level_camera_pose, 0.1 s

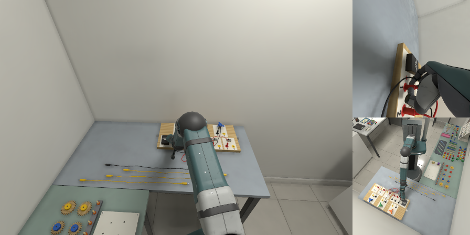R -5 841 758, 35 82 45, -72 -7 69, 0, tips 15 36 106, 19 57 109, 7 45 62. Base. Camera 873, 0 63 77, 100 0 0
R499710440535582545428493569000t500500500i500500500m500500500 B500500500

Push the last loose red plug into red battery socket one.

R499713440535583544428494569000t506527481i506474478m500500501
